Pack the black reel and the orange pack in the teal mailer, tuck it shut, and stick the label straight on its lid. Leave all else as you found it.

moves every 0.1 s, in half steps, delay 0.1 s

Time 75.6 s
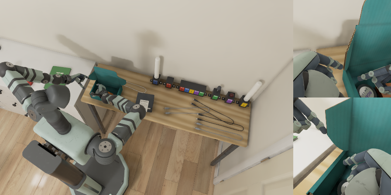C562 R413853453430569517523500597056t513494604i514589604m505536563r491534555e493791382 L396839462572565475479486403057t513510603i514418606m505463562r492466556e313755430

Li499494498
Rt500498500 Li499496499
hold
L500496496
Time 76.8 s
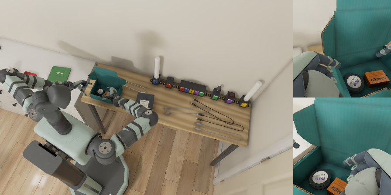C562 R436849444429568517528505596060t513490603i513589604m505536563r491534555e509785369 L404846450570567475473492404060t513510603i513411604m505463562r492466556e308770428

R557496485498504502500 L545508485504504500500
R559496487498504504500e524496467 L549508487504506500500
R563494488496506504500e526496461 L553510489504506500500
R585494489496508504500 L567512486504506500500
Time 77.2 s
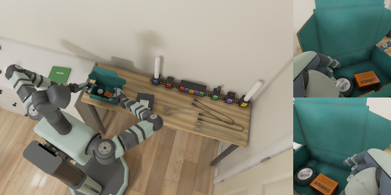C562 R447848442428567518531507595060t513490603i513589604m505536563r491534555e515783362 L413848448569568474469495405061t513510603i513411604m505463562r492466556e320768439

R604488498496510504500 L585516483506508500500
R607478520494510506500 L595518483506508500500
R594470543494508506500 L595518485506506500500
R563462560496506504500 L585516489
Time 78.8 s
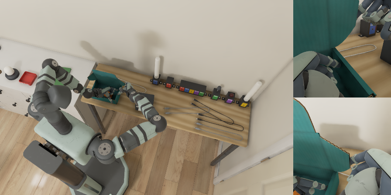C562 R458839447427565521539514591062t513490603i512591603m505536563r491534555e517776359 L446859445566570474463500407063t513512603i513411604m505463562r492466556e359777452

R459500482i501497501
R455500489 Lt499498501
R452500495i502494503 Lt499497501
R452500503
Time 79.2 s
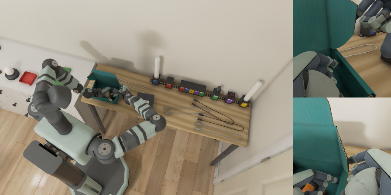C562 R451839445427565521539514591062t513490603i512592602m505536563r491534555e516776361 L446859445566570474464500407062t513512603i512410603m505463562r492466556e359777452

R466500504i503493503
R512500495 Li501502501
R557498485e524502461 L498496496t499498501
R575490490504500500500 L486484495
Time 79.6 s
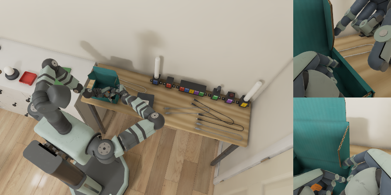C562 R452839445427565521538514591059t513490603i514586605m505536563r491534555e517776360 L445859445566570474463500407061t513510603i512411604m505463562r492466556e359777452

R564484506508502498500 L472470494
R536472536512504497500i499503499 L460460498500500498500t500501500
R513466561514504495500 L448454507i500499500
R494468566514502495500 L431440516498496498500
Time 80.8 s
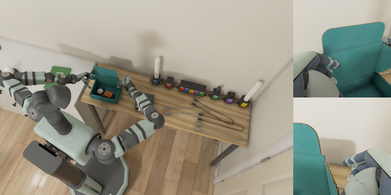C562 R460832459430564532542500591060t513490603i513588604m505536563r491534555e515775363 L407823461573566483475502403060t512510603i513412604m505463562r492466556e302779420

L468506572498488496500
L496538570498492498500
L509548557498494500500
L512538535
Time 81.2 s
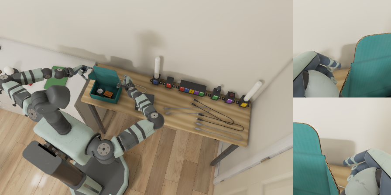C562 R460832459430564532542501591060t513490603i513588604m505536563r491534555e515775363 L406830475575565485481500402060t512510603i513412604m505463562r492466556e307770427

L507518510
L502502500
hold
hold
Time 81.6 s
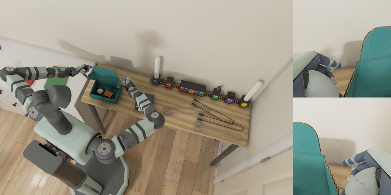C562 R460832459430564532542500591060t513490603i513588604m505536563r491534555e515775363 L406832476575564486481501402060t512510603i513412604m505463562r492466556e310767430

hold
hold
L500498496
hold
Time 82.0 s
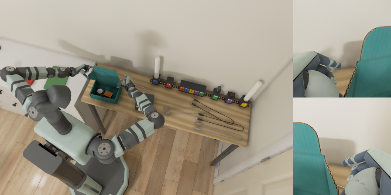C562 R460832459430564532542500591060t513490603i513588604m505536563r491534555e515775363 L407832476575564486481500402060t512510603i513412604m505463562r492466556e310767430

hold
hold
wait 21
R480496503500496500500 L511496485498496500500
R459494510500492500500 L524496473498492500500
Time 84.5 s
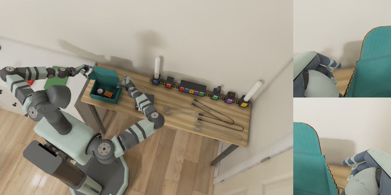C562 R458832459430564531541501591060t513490603i513588604m505536563r491534555e514775364 L407831475575564486482500402060t512510603i513412604m505463562r492466556e311766431

R454494507 L532496472
R460498502 L533498476
R464500494502498500500e491514510 L529500476504498500500
R469502486506498498500e498518502 L524502471508498498500
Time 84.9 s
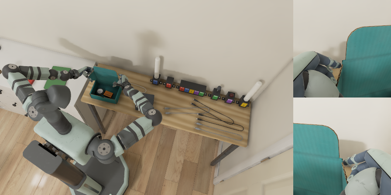C562 R450831461429564529538500592060t513490603i513588604m505536562r491534555e511776368 L413831470576564489485500401060t512510603i513412604m505463562r492466556e316763435

R476512473514500497500e504522492 L512510463514502497500
R482522463520500495500e509532484 L500520458518502493500m500500501
R484530457524500495500e511546477 L495528454525502491500
R484536457524498493500i499500500m499501501e505556480 L493536456526502493500
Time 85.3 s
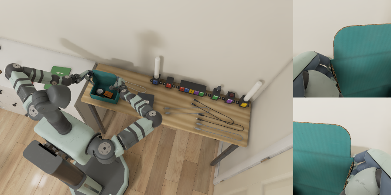C562 R446835455431562538538487591060t513490603i513589604m506536562r491534555e513782365 L414835463578562497486513402061t512510603i513411604m505463562r492466556e317770436

R486542461526498493500 L494540460526502493500
R488544467524498493500 L494542464524500493500
R492542469514498495500 L494542468516502497500m499500501
R493536474502494498500 L493536474504506500500
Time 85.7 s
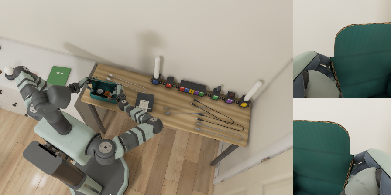C562 R445842449434559546537472589061t513490603i512589604m505537562r491534555e513793361 L412842457580559506487528405061t512510603i513411604m505464562r492466556e323781441

R501530476490484499500 L487528481494518506500
R509524478480472499500 L483524487483528511500m500500501
R515520485474468499500m501500500 L480522495479532515500i499500500
R517518489474466501500 L478522499477534515500
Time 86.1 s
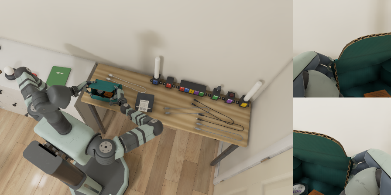C562 R445848444429562532524479595061t513490603i513590603m505537563r491534555e515788361 L409847453578562491472521406061t512510603i514411604m505464563r492466556e319776438

R516518493474468503500 L482520501477532513500i498500500m501500500
R514516495476472503500 L486514503477528511500i498501500
R510510497486484501500i499498501 L490494505486516507500m500500499
R504504498494494500500 L492474508492506506500
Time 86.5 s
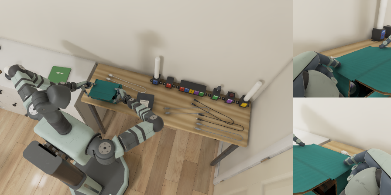C562 R448851442424564505504496600061t513490603i514590604m505537563r491534555e514783364 L406851453568565466452504413061t512510603i513410604m505464563r492466556e318769437

L497464520491498516500i499501500
Ri498498500 L502466534488492531500
R500502496 L517474547486488541500i501500500
Ri498497501 L535482552483486545500
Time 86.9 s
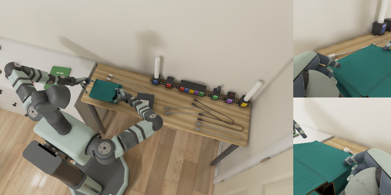C562 R448851442424565504502497600061t513490603i514590603m506537563r491534555e514783364 L404845459559572462455490411060t512510603i512412604m505464562r492466556e322756438

L559496547483486547500
L576508536483484547500
Ri497497501 L585518527483484545500
Ri497497501 L585522517486486541500
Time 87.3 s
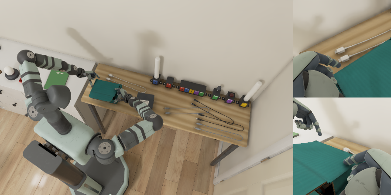C562 R448851442424564503502497600061t513490603i514590604m506537563r491534555e514783364 L418847470534584457474464410060t512510603i513411604m505464562r492466556e354744446

L572524500486488537500
Ri497497501 L555520487488490529500
L529512486493494518500
hold
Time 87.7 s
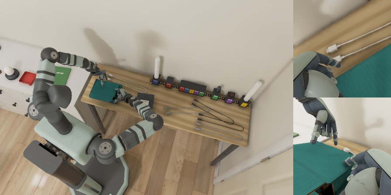C562 R448851442424564503502497600061t513490603i513589604m506537563r491534555e514783364 L429851469519586452488453412060t512510603i513411604m505464562r492466556e376745445

L498500498
hold
hold
hold
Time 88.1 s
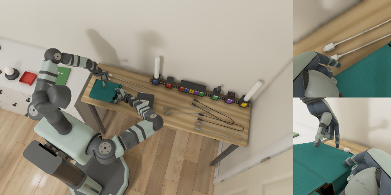C562 R448851442424565503502497600061t513490603i512589604m506537563r491534555e514783364 L429851469518586452489453412060t512510603i513411604m505464562r492466556e377745445

Ri498496501
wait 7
Ri499497501
hold
hold
hold
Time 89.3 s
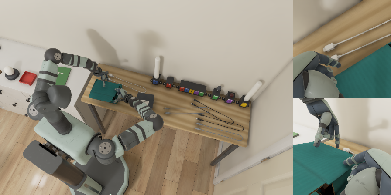C562 R448851442424564503502497600061t513490603i513589604m506537563r491534555e514783364 L429851469518586452489453412060t512510603i513411604m505464562r492466556e377745445

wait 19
Ri498498500
hold
hold
hold
hold
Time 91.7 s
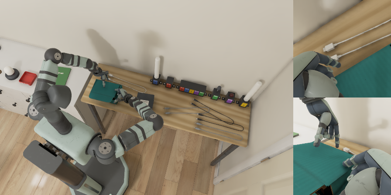C562 R448851442424564504502497600059t513490603i512586605m506537563r491534555e514783364 L429851469518586452489453412060t512510603i513411604m505464562r492466556e377745445

Ri498501499
Ri498502499
Ri498503499
hold
Ri499503499
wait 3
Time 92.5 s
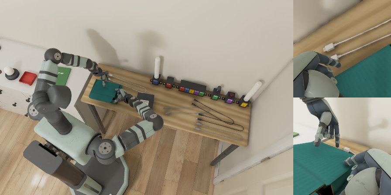C562 R448852442424565504503497600061t513490603i512590603m506537563r491534555e514783364 L429851469518586452489453412060t512510603i513411604m505464562r492466556e377745445

hold
hold
Ri499499500
hold
hold
hold
Ri500499500
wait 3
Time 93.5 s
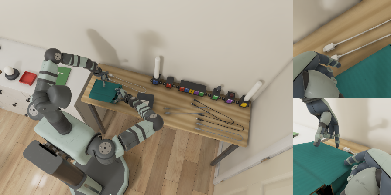C562 R448852442424565504503497600061t513490603i513590603m506537563r491534555e514783364 L429851469518586452489453412060t512510603i513411604m505464562r492466556e377745445

R498498500t500503501i500489503 L496506494502500500500
R500498504t500506501i500486502 L493512488504498498500
R500498504t500509501i500484502 L493512486508498498500
R500496504t499511500i499486500 L495508488514500497500
R504482502500500500500t499511500i499488500 L497508488520500495500
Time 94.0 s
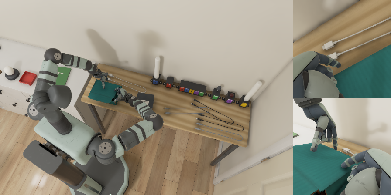C562 R448851443424564504502497600046t513497605i513576605m506537563r491534555e513783364 L428854467519587455489457410060t512510603i513411604m505464562r492466556e376745445

R502468498500502500500t499511500i499495500 L497508488524500493500
R481468481498510496500t500510500i500496500e511486487 L497508488524500493500
R452482461496520492500t501509500i501490499m500500499r500500499e509490490 L497510488524500493500e504512504
R437490448495526490500t500498500i500499500m500499500r501500500 L498508492516500495500
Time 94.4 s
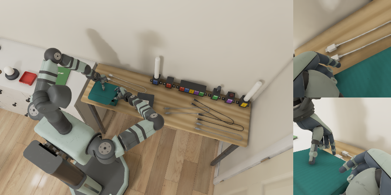C562 R446846441425566507507498600029t512510605i512567605m506537563r491534555e515780362 L428855466523593471487473405061t513511603i513411604m505464562r492466556e376745445

R433494446495528488500t500499500i500501500
R433496448495528488500t500501500i500501500
R435500450495528488500i500501500 Lt500499500
R442506455497526490500
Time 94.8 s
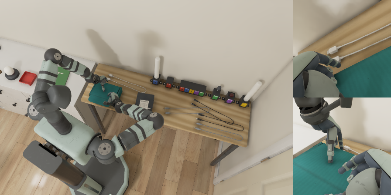C562 R431845429435573519529501596026t513512605i513564605m506536563r492534555e512779368 L428856466525594475487478403061t513511603i513411604m505464562r492466556e376746446

R452512461496522492500e464522540
R471510474498514494500e473522524 L500500496
Lt500498501
hold
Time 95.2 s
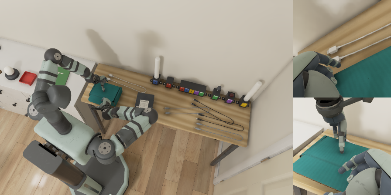C562 R424847424441576525539500592025t513513605i513565605m506536563r492534555e506782373 L428856466525594475487478403061t513511603i513411604m505464562r492466556e376746446

hold
hold
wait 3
Lt500498500
hold
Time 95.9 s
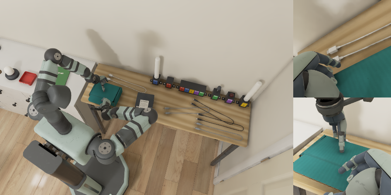C562 R424847424441576525539500592025t513513605i513565605m506536563r492534555e506782373 L428856466525594475487478403061t513511603i513411604m505464562r492466556e376746446

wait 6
Lt500498500
Lt500497500
Lt500496500
Lt500496501
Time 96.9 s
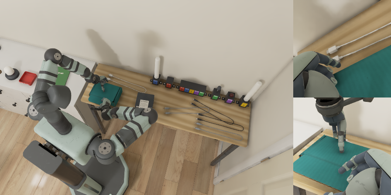C562 R424847424441576525539500592025t513513605i513565605m506536563r492534555e506782373 L428856465525594475487477403059t513509603i513411604m505464562r492466556e376746446

Lt500496501
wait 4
Lt499497501
hold
hold
Lt499497500
hold
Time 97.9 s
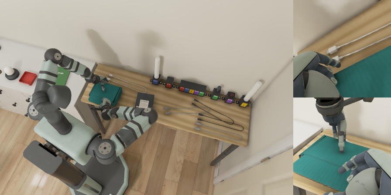C562 R424847424441576525539500592025t513513605i513565605m506536563r492534555e506782373 L428856465525594475487477403058t513508603i513411604m505464562r492466556e376746446

hold
hold
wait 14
R478514503500508500500 L504502496502510500500
R458530506500516500500 L506502494502518500500
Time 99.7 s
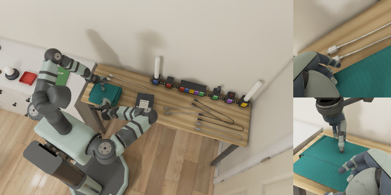C562 R423848424441576526541500591025t513513605i513565605m506536563r492534555e505784374 L429856465524594475485478404057t513507603i513411604m505464562r492466556e376746446

R464542504500514500500 L504502494t500499500
R484548501 L500500496500504500500
R496550492 Lt500501500
R499550486 Lt500503500
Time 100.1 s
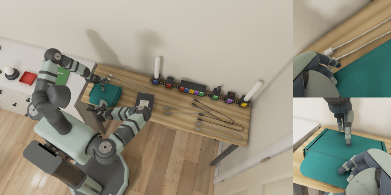C562 R418858424443576530547500588024t513513605i514564605m506536563r492534555e497789380 L429856464522594473479478405058t512508603i513411604m505464562r492466556e376746446

R499548488
R500538496i498504501
R504524506i498506501 L502502500498500500500t501498500
R509512515i498507501 L502498498494500502500t501497501
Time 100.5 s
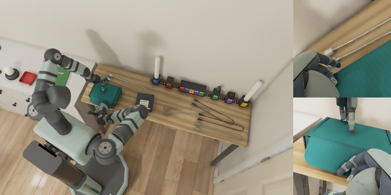C562 R418864424443576530547500588023t513513605i513560605m506536563r492534555e494790382 L429856465522593472479476405059t513509603i513411604m505464562r492466556e376746446

R511500517i498508501 L504492502480500507500t501497501
R509488517i498508500 L504486508467500512500t500498501
R507478518 L504484508465500512500t500502500
R509470519i499507500 L502486504469500512500t499503500
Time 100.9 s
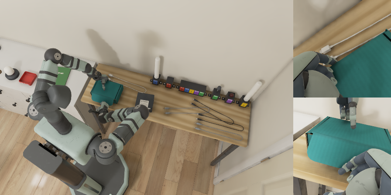C562 R419863428443577529546501589024t513513605i512563605m506536563r492534555e495789381 L430854466516588455482458411061t513508604i513405601m505464562r492466556e377746445

R507460514 L502490502469500512500i499507503
R505452510i500509500m500501500 L502490500467502510500i499510504
R507450514i500510500 L502492502467502510500i499513505
R509452519i501511500 L502492502469500510500i499515506
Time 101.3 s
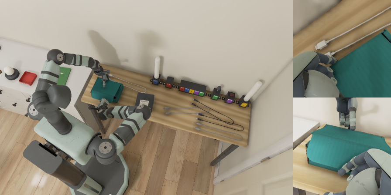C562 R420853431443577529547501589024t513513605i512563605m506537562r492534555e498786380 L430851468509576435486437424064t513510603i513404601m505464562r492466556e380749446

R509462521e510492493 L502496498479500509500i499516506
R509474521i501510500e508496494 Li499515505
R511486521e504492498 Li499512504
R509492523i500507500
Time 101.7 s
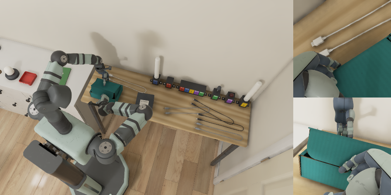C562 R422849435443577529547501588027t513513605i513569606m506537563r492534555e500785379 L430851468507572431488432428059t513511603i512415605m505464562r492466556e382751446

R507496516i500505500
Li500505501
Ri500503500 Li501504501
Ri500502500 Li501503501
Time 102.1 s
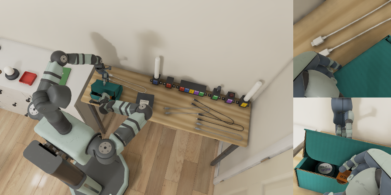C562 R423849436443577529547501588028t513513605i513570606m506537563r492534555e500784379 L430851468507572431488432428059t513511603i512415605m505464562r492466556e382751446

Ri500501500 L498500494502500498500i501502501
R506506498500494500500i500501499 L496502492512494497500i501502500
R510512497500488500500i500501499 L495506490520488493500i501501500
R510512495502490500500i500501500 L495506486525492491500
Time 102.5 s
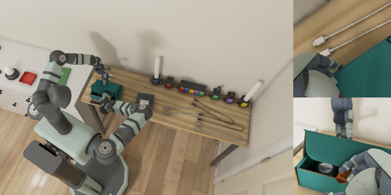C562 R423851436442577527543501590026t513513605i513566605m506537563r492534555e501784378 L430851468512576437489437423059t513511603i514416606m505464562r492466556e380749446

R506506494 L495506486527498491500i499498499
R500502492 L495508486524500493500i499496499
R499498486 L497510486524500493500i499495498
R493492474 L497514486529500492500t499498501i499494498
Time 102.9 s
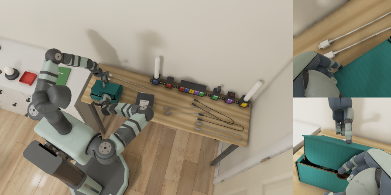C562 R423852434441576526542501591025t513513605i513565605m506537563r492534555e501784377 L429853466517585450487452413060t513511603i513415605m505464562r492466556e377746445

R490488463 L497514486533500492500
R490484463i500501500 L495514488535500492500i500497499
R494482472i500498500 L497512488533500492500
R497488484 L497512490529500492500t498498501
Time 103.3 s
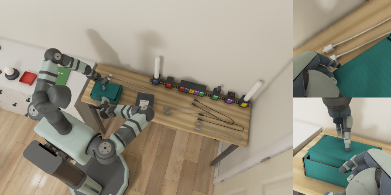C562 R422849427441576527541500591027t513513605i513568606m506537563r492534555e502783377 L429855465522593471485474405061t514511603i513411604m505464562r492466556e377746445

R498496492 L496510492525500491500
L498506494516500495500
hold
hold
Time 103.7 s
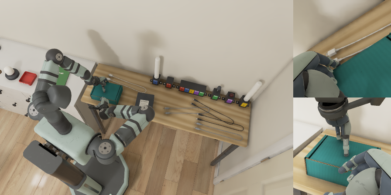C562 R421849427441576527542500591026t513513605i513566606m506537563r492534555e503783377 L429857465526595481484485402060t513510603i513411604m505464562r492466556e378747445

Lt498499500
R504498496498502502500t500502500i500498500 L498500498t498498501i500502501
R531494484491516518500t500505500i500495500 L502484504t499495501i500505501
R560492471484532533500i500495500 L499464512498500500500t499492501i500508501
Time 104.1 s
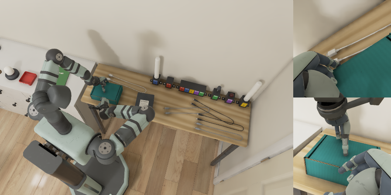C562 R425848425437573528548508587021t513516605i513563606m506537563r492534555e505783374 L429855466526595481484485402056t512508604i513415605m505464562r492466556e378746445

R576492462480540541500t500505500i500494500e565508422 L485454513484498493500t500489501i500509501
R576492462478540543500t500504500i500495500e561506415 L466458506467496486500t500491500i500510500
R574496466478540543500t500504500i500496500 L454462501457494484500i500510500
R574500470478540541500t500509498i501490498m500500499r499500499 L450464499455494481500t500497499i500510500
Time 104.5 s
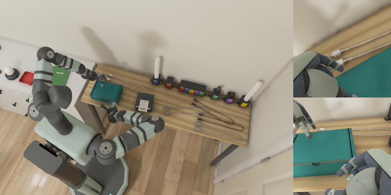C562 R440847419428559536563535570015t513520605i513558606m506537563r492534555e518784357 L424847466534587464485467407039t512496606i513426605m505464562r492466556e362742445

R576504472480540541500t500501500i500499500m499500500r499500500 L454466497459496482500t500497498i500510500
R578506472480540543500t499500500 L460472496463496486500t500493499i500511500
R580508474478540543500 L476482497476498493500t500490500i500511500
R579508476478540541500t500499500 Lt500489500i500510500
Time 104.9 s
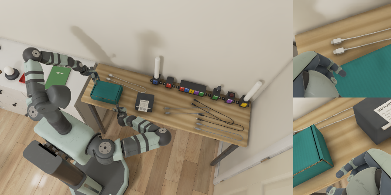C562 R458848413425541552564567539011t512522604i513556606m505537562r491534555e525782339 L416841465543571444483445418024t512488604i513441605m505464562r492466556e348743444

R579510478478540541500 L500498498t500489500i500505500
R577510478480540543500 Lt500490500i500504500
R577510478480540543500 Lt500498500i500505499
R575510478478540541500 L498498498t501487497i502517495m500500498r500500498
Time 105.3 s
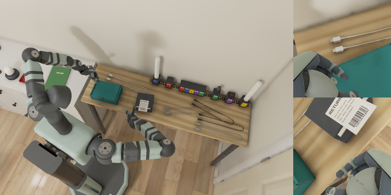C562 R475850409432528568546588510012t513522604i513556606m505537563r491534555e527780325 L416841465543571444483445418011t513479604i513448605m505464562r492466556e348743444

R575510480478540541500e499500452 Lt500499500i499500500m500499500r500500499
R575510482478540541500 Lt500499500i500498501m500500501
R577512482478540541500 Lt500501501i499492502r500500501
R573510482480538541500
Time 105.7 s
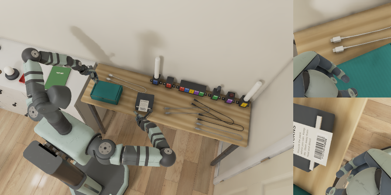C562 R489852407445523580521597487012t513522604i513556606m505537563r491534555e527779315 L416841465543571444483446418007t513476604i513449605m505464563r492466555e348743444

R567510484482536537500 Lt500499500
R555508487484530531500
R533504492491518520500
hold
